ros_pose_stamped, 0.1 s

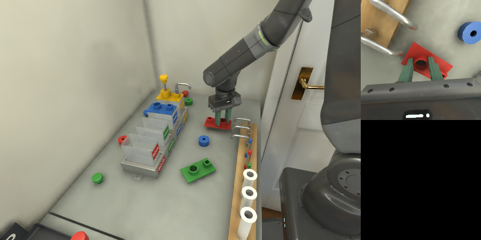R 402 -237 40, 0 0 -100, 79 62 0, 30. Base. Camera 342 376 516, 29 -74 -61, -95 -32 -7
pose: {position: {x: 0.4024, y: -0.2371, z: 0.0395}, orientation: {x: -0.437, y: -0.899, z: -0.001, w: 0.000}}
gripper: {position: 0.0304}
base: {forward: 0.0000, left: 0.0000, turn_left: 0.000}

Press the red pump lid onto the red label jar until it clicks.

pose: {position: {x: 0.4027, y: -0.2369, z: 0.0709}, orientation: {x: -0.437, y: -0.899, z: -0.001, w: -0.001}}
gripper: {position: 0.0150}
base: {forward: 0.0000, left: 0.0001, turn_left: 0.000}
